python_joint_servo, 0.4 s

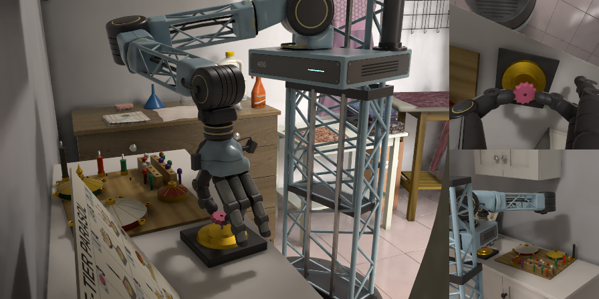R joints 33 97 77 121 -102 82 -1, 545 219 868, 0 0 -100, 0 100 0, 37, tips 0 -30 158, 30 104 172, 0 29 160, -30 105 171. Torso joints 640. Base. Camera 1055 896 1283, -58 -75 -30, -79 62 -2
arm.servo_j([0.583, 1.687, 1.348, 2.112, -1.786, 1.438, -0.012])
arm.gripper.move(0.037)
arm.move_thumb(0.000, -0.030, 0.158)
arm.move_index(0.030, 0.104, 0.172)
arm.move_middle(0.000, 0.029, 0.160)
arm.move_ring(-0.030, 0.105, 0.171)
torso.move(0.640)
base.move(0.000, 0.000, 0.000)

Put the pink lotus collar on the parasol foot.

arm.servo_j([0.581, 1.691, 1.332, 2.105, -1.796, 1.425, -0.030])
arm.gripper.move(0.021)
arm.move_thumb(0.000, -0.029, 0.157)
arm.move_middle(0.000, 0.026, 0.159)
